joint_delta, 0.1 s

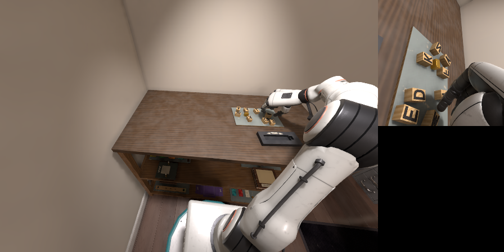R joints 36 24 83 25 78 -151, 669 -262 46, 39 -17 -90, 40 92 0, 23, tips 22 35 177, 22 98 179, 9 62 106, -14 57 94, -31 56 85. Torso joints 328. Base. Camera 22 164 546, 69 8 -72, 11 -99 0

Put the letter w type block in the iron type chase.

R500502508506491496499t500500500i500499500m500500500r500500500l500500500 B500500500
